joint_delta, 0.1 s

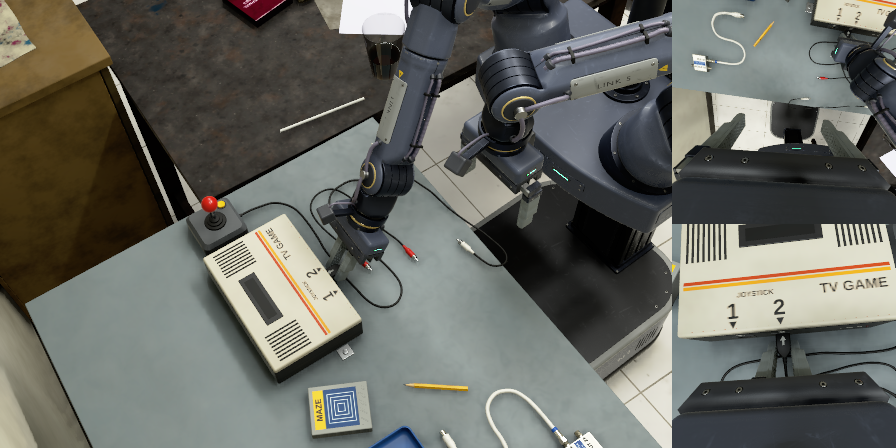R joints -31 63 -20 91 -61 14 81, 598 -51 28, 50 -3 -87, -6 -100 0, 19. L joints -23 17 0 91 -19 81 27, 424 137 324, 0 0 -100, 0 -100 0, 110. Torso joints 530. Camera 962 627 1345, -26 -48 -84, -81 58 -7

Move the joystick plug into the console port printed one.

R490499489510497491511481 L500499500501500500500500
